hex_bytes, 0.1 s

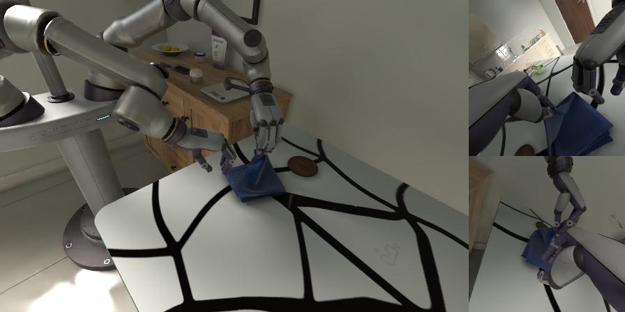R -22 408 460, 22 97 7, 95 -23 19, 22, tips 16 32 137, 24 70 138, 6 71 138, -14 72 134. L 98 364 487, 4 97 -24, -26 25 93, 0, tips 16 -45 138, 23 -58 139, 5 -57 139, -12 -52 134. Camera 476, 4 63 78, 100 -7 0

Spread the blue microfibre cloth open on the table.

8568888627CD7F07EFC8D8008008008008008008008008008008008007A57B87D6800800800FFF800800800800800800800800800800800800
